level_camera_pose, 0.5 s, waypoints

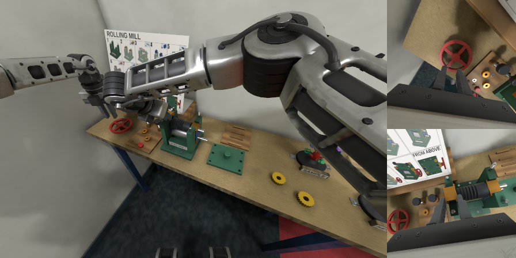R -107 297 377, 25 79 57, 92 0 -40, 27. L -363 351 449, 0 100 0, 100 0 1, 24. Base. Camera 1292, 0 70 72, 100 0 0
R473574344525579557592500460027 L409588362500600500600500501024 B500500500

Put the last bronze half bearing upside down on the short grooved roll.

R473576345525578557592500460018
